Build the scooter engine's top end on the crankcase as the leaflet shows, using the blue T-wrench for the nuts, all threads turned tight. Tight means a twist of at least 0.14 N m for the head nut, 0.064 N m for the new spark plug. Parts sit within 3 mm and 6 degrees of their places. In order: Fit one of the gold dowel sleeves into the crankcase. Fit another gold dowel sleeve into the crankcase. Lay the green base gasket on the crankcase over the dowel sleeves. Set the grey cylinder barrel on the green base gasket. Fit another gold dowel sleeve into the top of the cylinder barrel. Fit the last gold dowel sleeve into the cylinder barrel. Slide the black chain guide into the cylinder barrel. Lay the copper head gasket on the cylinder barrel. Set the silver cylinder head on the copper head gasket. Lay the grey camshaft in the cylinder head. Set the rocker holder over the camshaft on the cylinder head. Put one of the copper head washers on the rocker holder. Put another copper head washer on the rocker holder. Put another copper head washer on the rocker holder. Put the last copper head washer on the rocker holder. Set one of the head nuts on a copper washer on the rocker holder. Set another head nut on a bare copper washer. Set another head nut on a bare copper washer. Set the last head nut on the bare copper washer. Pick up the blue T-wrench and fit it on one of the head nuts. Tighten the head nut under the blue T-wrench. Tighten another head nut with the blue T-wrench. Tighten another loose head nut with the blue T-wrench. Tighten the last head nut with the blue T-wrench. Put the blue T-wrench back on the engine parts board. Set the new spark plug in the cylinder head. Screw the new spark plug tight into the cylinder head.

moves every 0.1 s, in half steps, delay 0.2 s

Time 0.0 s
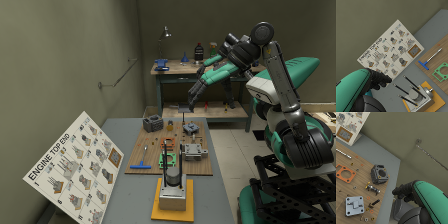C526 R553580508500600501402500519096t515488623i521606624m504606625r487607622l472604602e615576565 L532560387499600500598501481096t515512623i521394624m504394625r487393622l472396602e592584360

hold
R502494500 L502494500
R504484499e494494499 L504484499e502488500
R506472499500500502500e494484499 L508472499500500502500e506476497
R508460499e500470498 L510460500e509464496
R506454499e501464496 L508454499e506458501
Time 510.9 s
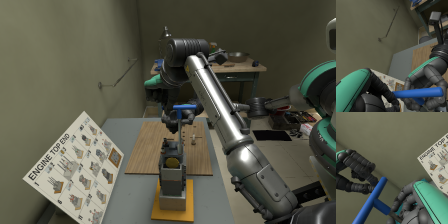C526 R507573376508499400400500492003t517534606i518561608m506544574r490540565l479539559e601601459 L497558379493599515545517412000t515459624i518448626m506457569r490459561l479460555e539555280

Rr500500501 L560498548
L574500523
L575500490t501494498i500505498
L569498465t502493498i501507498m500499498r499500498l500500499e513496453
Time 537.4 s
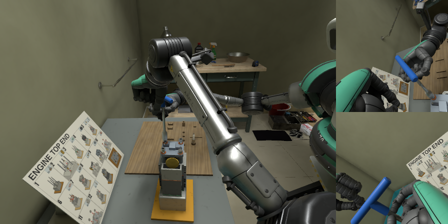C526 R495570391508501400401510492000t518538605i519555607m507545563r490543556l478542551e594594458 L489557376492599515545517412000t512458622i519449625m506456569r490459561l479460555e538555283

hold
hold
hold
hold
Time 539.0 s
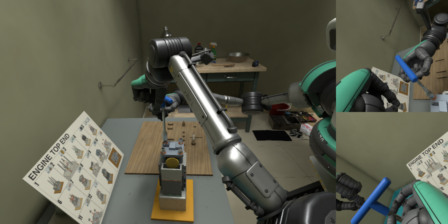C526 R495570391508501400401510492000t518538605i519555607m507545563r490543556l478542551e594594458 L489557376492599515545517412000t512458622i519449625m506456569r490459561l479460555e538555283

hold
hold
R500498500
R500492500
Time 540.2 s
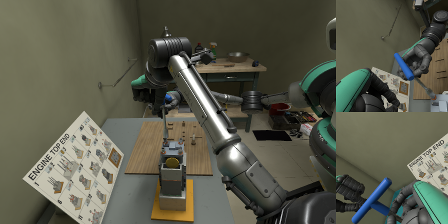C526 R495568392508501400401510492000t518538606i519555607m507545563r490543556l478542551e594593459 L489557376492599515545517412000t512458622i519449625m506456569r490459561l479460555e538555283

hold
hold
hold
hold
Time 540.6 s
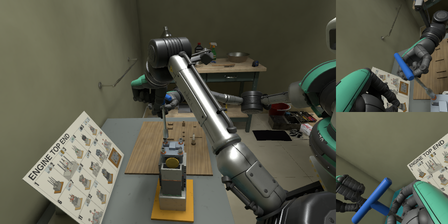C526 R495568392508501400401510492000t518538606i519555607m507545563r490543556l478542551e594593459 L489557376492599515545517412000t512458622i519449625m506456569r490459561l479460555e538555283

Rt505519488
hold
hold
hold
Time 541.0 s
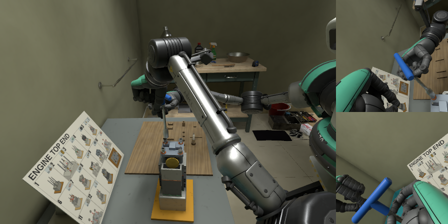C526 R495568392508501400401510492000t519538606i519555607m507545563r490543556l478542551e594593459 L489557376492599515545517412000t512458622i519449625m506456569r490459561l479460555e538555283

hold
R500500500500498502500
R500502500500494502500
R500502498500492502500
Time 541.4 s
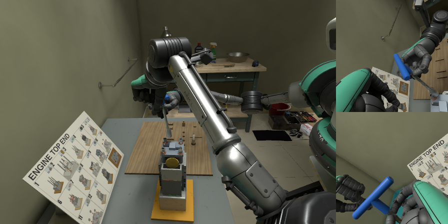C526 R495568392508501400401509492000t519538606i519555606m507545563r490543556l478542551e594593459 L489557376492599515545517412000t512458622i519449625m506456569r490459561l479460555e538555283

R500502498499492504500
hold
hold
hold
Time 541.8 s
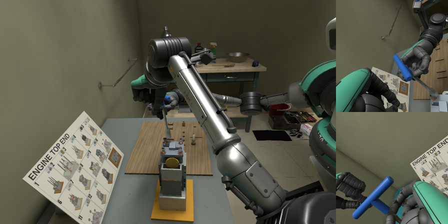C526 R495569391513501401401507487000t520538606i519555606m507545563r490543556l478542551e592594456 L489557376492599515545517412000t512458622i519449625m506456569r490459561l479460555e538555283

R500500500501498506500
R500500500500496512500
R500500500501496514500
R500500500501496514500
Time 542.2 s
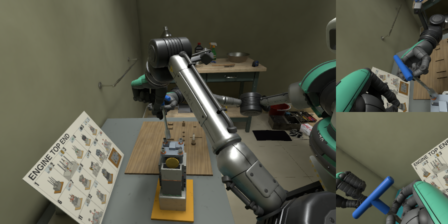C526 R495569391515502401401503485000t520538606i519555606m507545563r490543556l478542551e591595455 L489557376492599515545517412000t512458622i519449625m506456569r490459561l479460555e538555283

R500500500500498508500
hold
hold
hold
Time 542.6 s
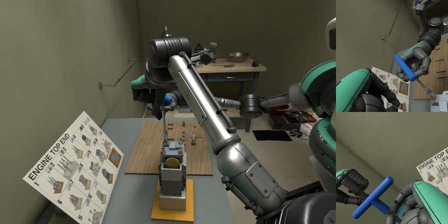C526 R495569391516503401401497484000t520538606i519555606m507545563r490543556l478542551e591596454 L489557376492599515545517412000t512458622i519449625m506456569r490459561l479460555e538555283

R500500502
R500502502500498502500
R502504500
R502504498
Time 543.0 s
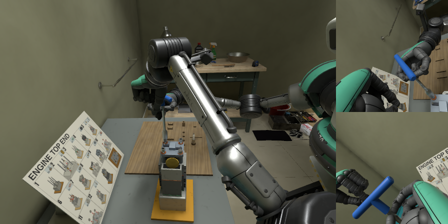C526 R495570392517503401401496483000t520538606i519555606m507545563r490543556l478542551e591596453 L489557376492599515545517412000t512458622i519449625m506456569r490459561l479460555e538555283

R502504500
R500504500
hold
hold
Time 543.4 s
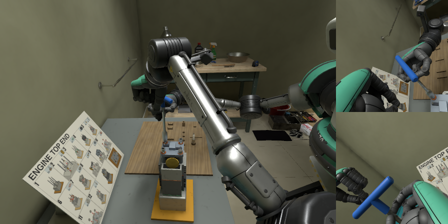C526 R495571392517503401402496483000t520538606i519555606m507545563r490543556l478542551e591596453 L489557376492599515545517412000t512458622i519449625m506456569r490459561l479460555e538555283

hold
R502498500
hold
hold
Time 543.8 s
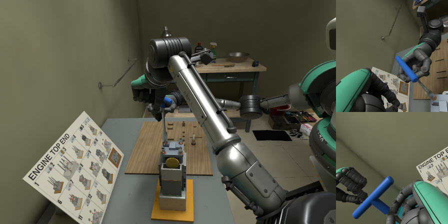C526 R495571392517503401402496483000t520538606i519555606m507545563r490543556l478542551e591596453 L489557376492599515545517412000t512458622i519449625m506456569r490459561l479460555e538555283

hold
hold
hold
Rt502520488i504482487
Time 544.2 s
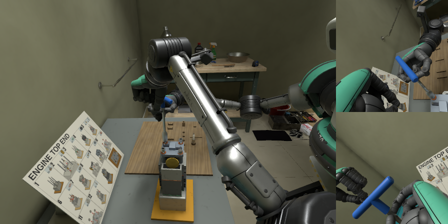C526 R495571392517503401402496483000t520538606i519555606m507545563r490543556l478542551e591596453 L489557376492599515545517412000t512458622i519449625m506456569r490459561l479460555e538555283

hold
hold
hold
hold
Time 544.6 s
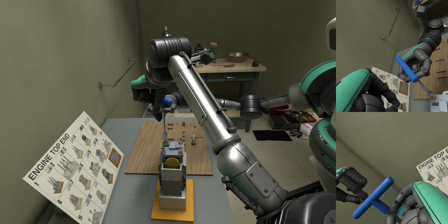C526 R495571392517503401402496483000t519538606i519555606m507545563r490543556l478542551e591596453 L489557376492599515545517412000t512458622i519449625m506456569r490459561l479460555e538555283

hold
hold
hold
hold
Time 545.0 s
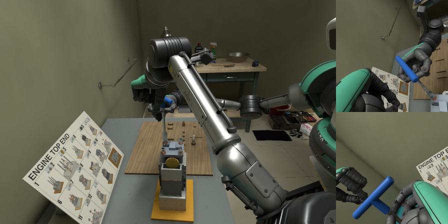C526 R495571392517503401402496483000t519538606i519555606m507545563r490543556l478542551e591596453 L489557376492599515545517412000t512458622i519449625m506456569r490459561l479460555e538555283

hold
hold
hold
hold
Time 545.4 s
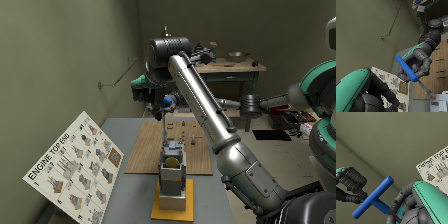C526 R495571392517503401402496483000t519538606i519555606m507545563r490543556l478542551e591596453 L489557376492599515545517412000t512458622i519449625m506456569r490459561l479460555e538555283

hold
R500504500 L497490517
R500508500 L492480534
R500510502 L491474547
